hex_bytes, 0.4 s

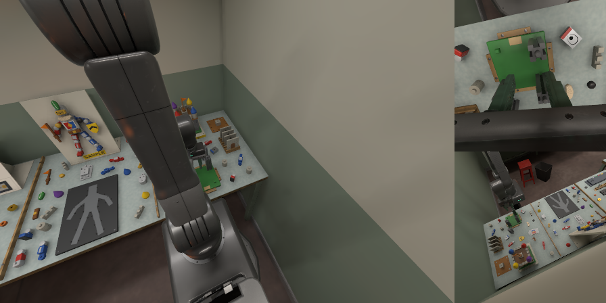R -141 584 393, 2 100 -2, -95 1 -30, 42. Base. Camera 743, 0 77 64, 100 0 0

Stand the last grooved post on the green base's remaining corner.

31D5E57B7797932C01926800800800
